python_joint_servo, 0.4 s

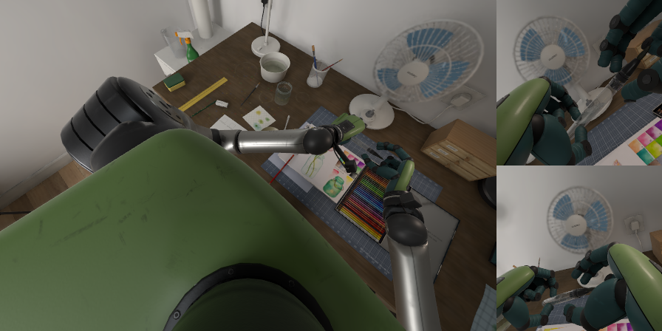R joints 14 37 -40 116 9 -20 88, 517 -36 223, 28 87 -41, 93 -15 32, 35, tips 14 22 124, 24 72 125, 6 72 125, -10 40 66, -22 39 60. L joints 19 20 -44 116 -16 -62 50, 549 44 177, 49 -12 -86, -86 9 -51, 3, tips 18 -34 106, 19 -58 108, 6 -45 62, -10 -43 56, -22 -42 51. Camera 86 43 675, 23 28 -93, 76 -65 0
right.servo_j([0.251, 0.652, -0.694, 2.021, 0.153, -0.349, 1.544])
right.gripper.move(0.035)
right.move_thumb(0.014, 0.022, 0.124)
right.move_index(0.024, 0.072, 0.125)
right.move_middle(0.006, 0.072, 0.125)
right.move_ring(-0.010, 0.040, 0.066)
right.move_little(-0.022, 0.039, 0.060)
left.servo_j([0.327, 0.358, -0.765, 2.018, -0.279, -1.080, 0.868])
left.gripper.move(0.003)
left.move_thumb(0.018, -0.034, 0.106)
left.move_index(0.019, -0.058, 0.108)
left.move_middle(0.006, -0.045, 0.062)
left.move_ring(-0.010, -0.043, 0.056)
left.move_little(-0.022, -0.042, 0.051)

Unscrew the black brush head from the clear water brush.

right.servo_j([0.307, 0.428, -0.554, 2.140, 0.371, -1.210, 1.950])
right.gripper.move(0.036)
right.move_thumb(0.015, 0.022, 0.124)
right.move_index(0.023, 0.073, 0.125)
right.move_little(-0.021, 0.039, 0.060)
left.servo_j([0.327, 0.357, -0.765, 2.018, -0.280, -1.081, 0.868])
left.gripper.move(0.000)
left.move_thumb(0.019, -0.045, 0.101)
left.move_index(0.020, -0.048, 0.103)
